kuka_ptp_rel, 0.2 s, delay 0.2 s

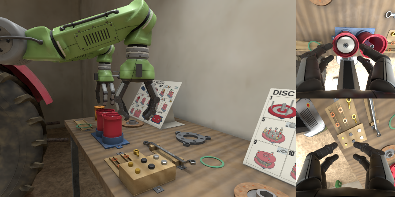R joints 20 -9 63 58 122 146 125, 483 -347 998, 0 0 -100, 91 -41 -1, 39, tips 18 -27 147, 18 27 146, -18 28 146, -18 -28 146. L joints -18 0 67 34 43 -124 151, 535 48 973, 1 0 -100, 0 -100 0, 66, tips 19 41 147, 18 -41 147, -18 -41 147, -18 41 147. Torso joints 822. Base. Camera 245 -764 1109, 55 83 -14, 84 -55 2

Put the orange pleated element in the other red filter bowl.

R: GRIP(38.9)
L: GRIP(66.0)
